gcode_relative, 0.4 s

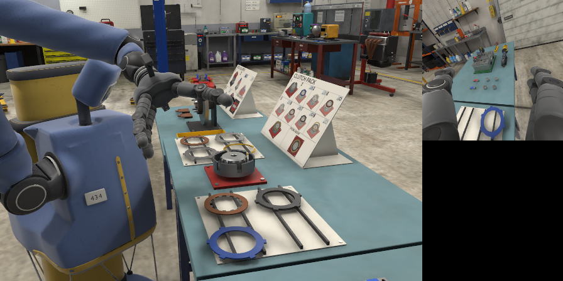R 652 -93 1151, 92 -26 -29, -36 -85 -38, 152, tips 0 -92 177, 15 90 178, -15 90 178. Base. Camera 1155 -536 1340, -66 67 -32, 72 69 -3

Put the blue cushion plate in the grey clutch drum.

G91 G1 X1.8 Y3.2 Z-7.0 A1.4 B2.7 C1.1 S138.3
M100 (thumb) 0.0 12.1 0.0
M100 (index) 0.0 -12.1 0.0
M100 (middle) 0.0 -12.1 0.0
